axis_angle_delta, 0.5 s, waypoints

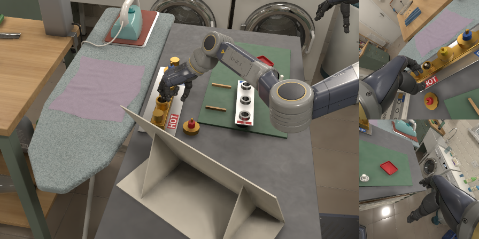R 467 -159 200, 0 0 -100, 100 0 0, 96, tips 15 -12 123, 21 106 124, 4 106 125, -13 107 122, -28 104 102. L 596 462 106, 0 0 -100, -78 -62 0, 27, tips 15 -25 124, 24 -67 125, 6 -68 126, -10 -41 65, -22 -40 59. Base. Camera -121 1122 893, 54 -51 -67, -67 -74 3

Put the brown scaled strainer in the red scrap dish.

right position: 0.0 0.0 0.0; rotation: 0.58 0.80 0.19 0.1
left position: 5.1 0.7 -2.2; rotation: 0.61 -0.77 0.21 0.3; thumb: 0.0 0.0 0.0; index: 0.0 0.0 0.0; middle: 0.0 0.0 0.0; ring: 0.0 0.1 0.0; little: 0.1 0.1 0.1
base: 0.0 0.0 0.0
